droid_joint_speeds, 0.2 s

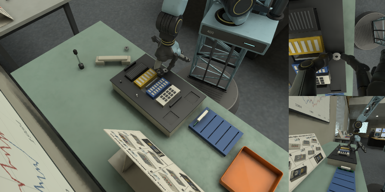R joints 49 20 31 133 -19 31 -159, 481 -167 103, 0 1 -100, -91 41 1, 21, tips 0 -24 175, 30 126 155, 0 20 178, -30 124 158. Torso joints 480. Base. Camera 1115 100 899, -46 -30 -84, -50 87 -3

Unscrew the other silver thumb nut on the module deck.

[0.13, 0.02, 0.16, 0.01, -0.13, 0.01, -0.56, 0.95, 0.000, -0.008, 0.019, 0.000, 0.000, 0.000, 0.000, 0.011, 0.010, 0.000, 0.000, 0.000, 0.000, 0.000, 0.000, 0.00]
